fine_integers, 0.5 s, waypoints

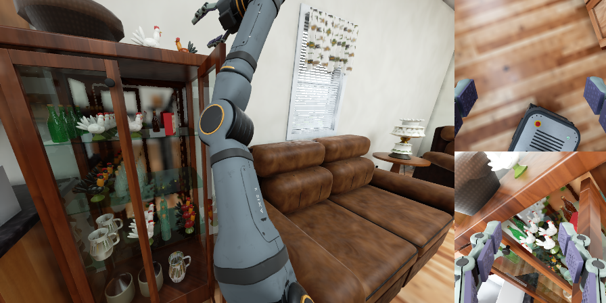R 346 -590 1556, 92 -38 -9, -34 -65 -68, 61. L 385 330 1060, 45 16 -88, 44 -89 6, 106. Camera 84 -88 1323, 33 -90 -27, -94 -35 0
34591,-59014,155579,-18188,11678,-19419,6106,38503,33002,105990,-29064,-7037,-7661,10600

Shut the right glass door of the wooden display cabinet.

28323,-61221,150289,-15570,8225,-17970,6106,38519,32898,106022,-29052,-7037,-7671,10600
